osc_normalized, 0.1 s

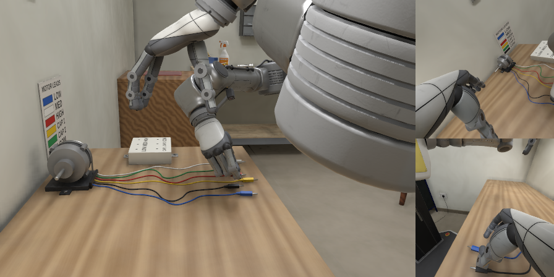R 493 -18 854, -50 -8 -86, -16 99 0, 10, tips 17 32 122, 18 70 124, 7 47 80, -11 43 71. L 583 184 1056, 0 0 -100, -100 0 0, 104, tips 9 10 133, 25 -112 135, 6 -113 135, -11 -113 131. Camera 429 696 1157, 18 -94 -29, -98 -20 2

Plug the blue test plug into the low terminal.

[0.001, 0.000, -0.057, 0.000, 0.000, 0.000, 0.82, 0.000, 0.000, 0.000, 0.000, 0.000, 0.000, 0.000, 0.000, 0.000, 0.000, 0.000, 0.000, 0.000, 0.000, 0.000, 0.000, 0.000, 0.000, -1.00, 0.000, 0.000, 0.000, 0.000, 0.000, 0.000, 0.000, 0.000, 0.000, 0.000, 0.000, 0.000]
